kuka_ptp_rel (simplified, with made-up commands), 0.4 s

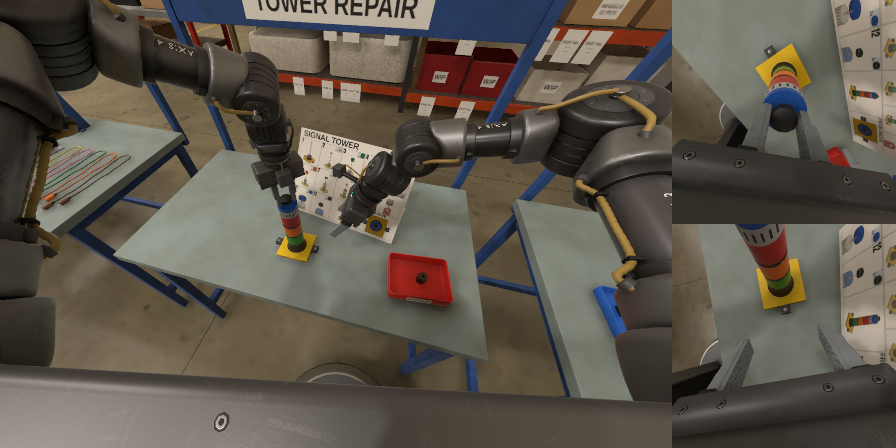R joints 98 17 -108 103 -43 -1 99, 521 15 189, 11 49 -87, 98 -21 0, 80. L joints 119 14 -130 96 -55 24 -156, 553 160 235, 0 0 -100, 55 -84 0, 31. Torso joints 775. Base. Camera 126 4 665, 62 3 -78, 5 -100 0

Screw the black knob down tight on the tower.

R: PTP_REL {A1 0.01, A2 0.01, A3 0.01, A4 0.06, A5 -0.01, A6 -0.04, A7 0.03}
L: PTP_REL {A1 0.23, A2 -0.16, A3 -0.45, A4 0.09, A5 0.52, A6 0.17, A7 -3.88}
L: GRIP(0.6)
